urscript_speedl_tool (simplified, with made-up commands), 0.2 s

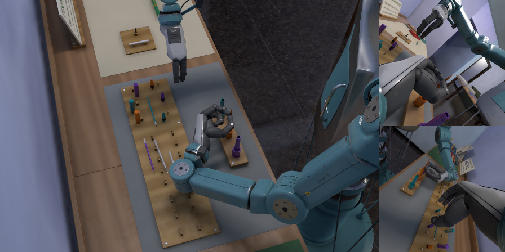R -28 952 859, 0 100 0, 11 0 -99, 45, tips 15 17 124, 21 77 125, 4 77 125. L 118 988 729, 90 -4 43, 43 0 -90, 0, tips 18 -38 107, 19 -54 108, 6 -44 67. Base. Camera 1097, 0 82 57, 100 0 0

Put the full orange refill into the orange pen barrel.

right: speedl(in_tool([0.000, 0.000, 0.000, 0.00, 0.00, 0.00]), a=5)
right: rq_move(135)
right: set_thumb([0.000, 0.000, 0.000])
right: set_index([0.000, 0.000, 0.000])
right: set_middle([0.000, 0.000, 0.000])
left: speedl(in_tool([0.000, 0.000, 0.000, 0.00, 0.00, 0.00]), a=5)
left: rq_move(255)
left: set_thumb([-0.001, 0.011, 0.000])
left: set_index([0.000, -0.013, 0.002])
left: set_middle([0.000, 0.000, 0.000])
set_base([0.000, 0.000, 0.00])
